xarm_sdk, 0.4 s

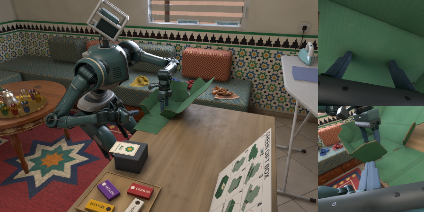R 301 -172 51, 46 86 -22, 88 -47 1, 0. L 401 6 15, 1 0 -100, -8 100 0, 80. Base. Camera 892 -1221 725, -35 81 -47, 92 39 -2
right.set_servo_cartesian([300.7, -172.4, 50.8, 177.4, -77.1, 64.7])
right.set_gripper_position(0)
left.set_servo_cartesian([400.8, 6.1, 14.8, 180.0, 0.7, -175.3])
left.set_gripper_position(617)
base.move(0.0, 0.0, 0.0)

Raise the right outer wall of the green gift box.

right.set_servo_cartesian([290.2, -177.3, 6.3, 175.6, -85.1, 55.7])
left.set_servo_cartesian([399.8, 6.7, 4.1, 179.5, 0.4, -175.0])
base.move(0.1, -0.1, 0.0)
